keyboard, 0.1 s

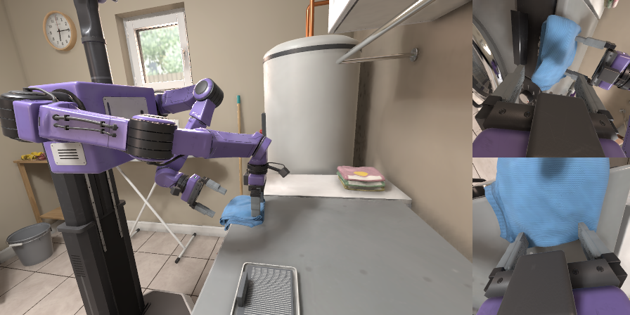R 52 348 670, -4 100 1, 22 0 98, 94. L -91 342 699, 85 49 -19, 48 -87 -11, 94. Base. Camera 1222, -2 25 97, 100 6 0

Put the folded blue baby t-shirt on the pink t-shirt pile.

L> d10 f5 s2 l2
